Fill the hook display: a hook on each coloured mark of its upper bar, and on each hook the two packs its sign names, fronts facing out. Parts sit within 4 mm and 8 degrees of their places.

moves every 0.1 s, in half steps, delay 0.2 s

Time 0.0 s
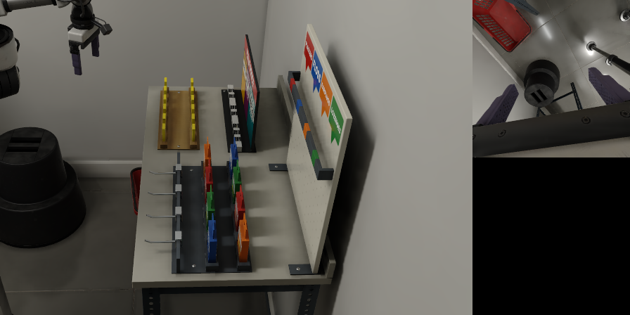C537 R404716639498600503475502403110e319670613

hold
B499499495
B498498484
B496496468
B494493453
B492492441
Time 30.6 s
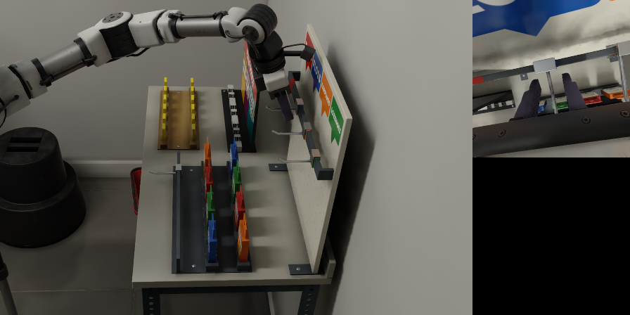C537 R545676524538593503508500400034e446649559

R437490498502500491500e451490554
R420490497501500489522e442496563
R411506501e438508564
R409528510499500498500e435516563
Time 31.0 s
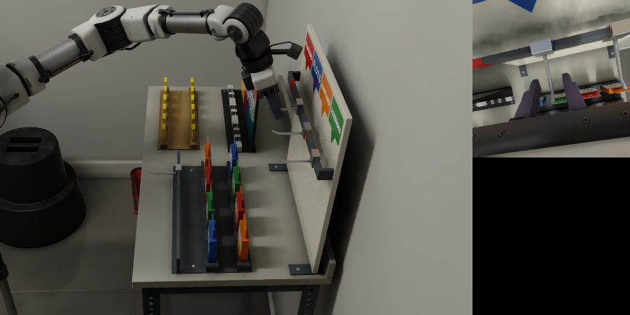C537 R533674523544590504508501400034e436648569

R411548516e436524559
R412560520e437532554
R413566524499500504500e436536550
R413566524e433538547
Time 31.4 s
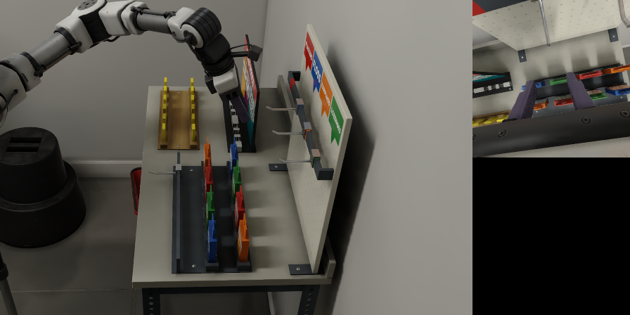C537 R516681525545589504508500400056e423652582

R415568523499500504500e433536541
R417572523499500504500
R421576521499500504500
R427582520
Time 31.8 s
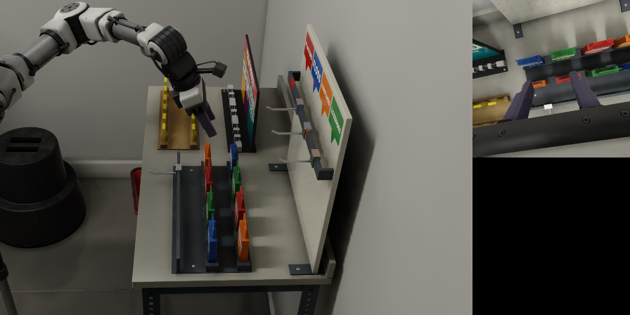C537 R498695530543590504508500400056e408660591

R432586518e433544522
R438588516501500502500
R444588515
R449582511499502502500
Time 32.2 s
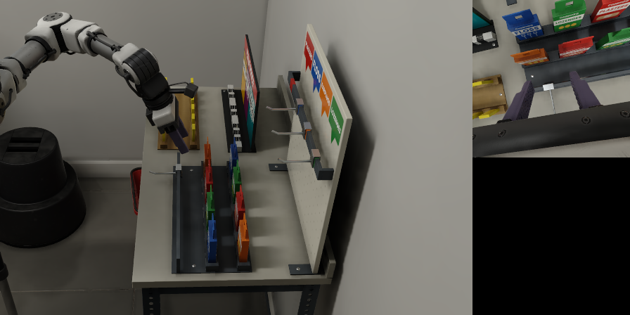C537 R482713534542591503508500400056e394671596

R461564509
R475542507501500502500e473516502
R487522504
hold
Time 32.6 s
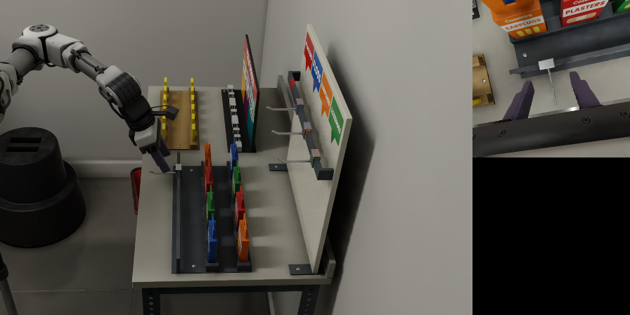C537 R472729536541591502507500400056e384679597

R500500500
hold
hold
hold
hold
